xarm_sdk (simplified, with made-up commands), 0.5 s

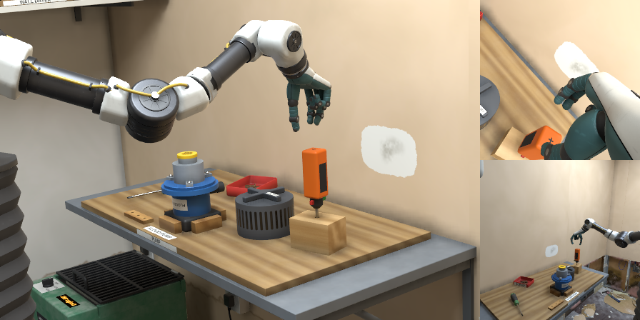R 504 -629 303, 2 4 -100, 98 -20 1, 56, tips 15 11 124, 24 82 125, 7 82 125, -10 41 65, -22 40 58. Base. Camera -1112 -1277 640, 87 44 -23, 43 -90 -7
arm.set_servo_cartesian([503.9, -628.9, 302.7, 179.3, -2.5, 78.5])
arm.set_gripper_position(492)
arm.move_thumb(14.6, 11.3, 124.4)
arm.move_index(23.7, 81.8, 125.5)
arm.move_middle(6.7, 82.1, 125.0)
arm.move_ring(-10.2, 40.6, 64.9)
arm.move_little(-22.0, 39.5, 58.1)
base.move(0.0, 0.0, 0.0)

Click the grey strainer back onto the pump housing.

arm.set_servo_cartesian([542.4, -545.7, 234.2, 179.8, -1.1, 95.4])
arm.set_gripper_position(513)
arm.move_thumb(14.6, 10.3, 124.4)
arm.move_index(23.5, 82.7, 125.5)
arm.move_middle(6.6, 83.1, 125.0)
arm.move_ring(-10.2, 40.6, 65.1)
arm.move_little(-21.0, 39.5, 59.1)
base.move(0.0, -0.1, 0.0)
